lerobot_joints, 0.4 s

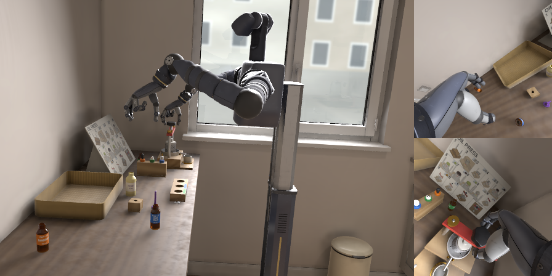R joints 85 97 -103 115 67 -39 26, 440 -459 239, -1 0 -100, 100 4 -1, 57, tips 15 11 124, 23 82 125, 6 83 125, -10 40 66, -22 39 59. L joints 59 80 -41 118 72 -79 36, 490 371 413, 0 0 -100, -100 0 0, 73, tips 15 -3 125, 24 -91 126, 7 -91 125, -10 -40 66, -22 -39 59. Torso joints 890. Base. Camera 298 1838 682, -3 -98 -22, -100 1 6
{"right_j1.pos": 85.0, "right_j2.pos": 96.7, "right_j3.pos": -103.3, "right_j4.pos": 114.7, "right_j5.pos": 66.5, "right_j6.pos": -38.9, "right_j7.pos": 26.2, "right_grip.pos": 59, "right_thumb_x.pos": 15.3, "right_thumb_y.pos": 10.7, "right_thumb_z.pos": 124.2, "right_index_x.pos": 23.4, "right_index_y.pos": 82.3, "right_index_z.pos": 125.0, "right_middle_x.pos": 6.1, "right_middle_y.pos": 82.5, "right_middle_z.pos": 125.2, "right_ring_x.pos": -9.6, "right_ring_y.pos": 40.2, "right_ring_z.pos": 65.7, "right_little_x.pos": -21.6, "right_little_y.pos": 39.1, "right_little_z.pos": 59.2, "left_j1.pos": 59.4, "left_j2.pos": 79.6, "left_j3.pos": -41.1, "left_j4.pos": 118.5, "left_j5.pos": 72.5, "left_j6.pos": -79.0, "left_j7.pos": 35.7, "left_grip.pos": 76, "left_thumb_x.pos": 15.0, "left_thumb_y.pos": -2.8, "left_thumb_z.pos": 124.7, "left_index_x.pos": 24.0, "left_index_y.pos": -90.6, "left_index_z.pos": 125.6, "left_middle_x.pos": 6.6, "left_middle_y.pos": -90.7, "left_middle_z.pos": 125.3, "left_ring_x.pos": -9.8, "left_ring_y.pos": -40.1, "left_ring_z.pos": 66.0, "left_little_x.pos": -21.5, "left_little_y.pos": -38.8, "left_little_z.pos": 59.5, "t1.pos": 889.7, "forward.pos": 0.0, "left.pos": 0.0, "turn_left.pos": 0.0}

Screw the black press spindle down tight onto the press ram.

{"right_j1.pos": 84.0, "right_j2.pos": 94.0, "right_j3.pos": -101.1, "right_j4.pos": 102.8, "right_j5.pos": 107.1, "right_j6.pos": -40.8, "right_j7.pos": -34.8, "right_grip.pos": 59, "right_thumb_x.pos": 15.4, "right_thumb_y.pos": 10.6, "right_thumb_z.pos": 124.2, "right_index_x.pos": 23.4, "right_index_y.pos": 82.3, "right_index_z.pos": 125.0, "right_middle_x.pos": 6.1, "right_middle_y.pos": 82.7, "right_middle_z.pos": 125.2, "right_ring_x.pos": -9.7, "right_ring_y.pos": 40.2, "right_ring_z.pos": 65.3, "right_little_x.pos": -21.7, "right_little_y.pos": 38.8, "right_little_z.pos": 58.6, "left_j1.pos": 59.4, "left_j2.pos": 79.5, "left_j3.pos": -41.1, "left_j4.pos": 118.4, "left_j5.pos": 72.4, "left_j6.pos": -79.0, "left_j7.pos": 35.7, "left_grip.pos": 77, "left_thumb_x.pos": 15.1, "left_thumb_y.pos": -2.2, "left_thumb_z.pos": 124.7, "left_index_x.pos": 24.0, "left_index_y.pos": -90.8, "left_index_z.pos": 125.6, "left_middle_x.pos": 6.6, "left_middle_y.pos": -90.8, "left_middle_z.pos": 125.3, "left_ring_x.pos": -9.9, "left_ring_y.pos": -40.1, "left_ring_z.pos": 65.7, "left_little_x.pos": -21.3, "left_little_y.pos": -38.7, "left_little_z.pos": 59.5, "t1.pos": 889.8, "forward.pos": -0.1, "left.pos": 0.0, "turn_left.pos": 0.0}
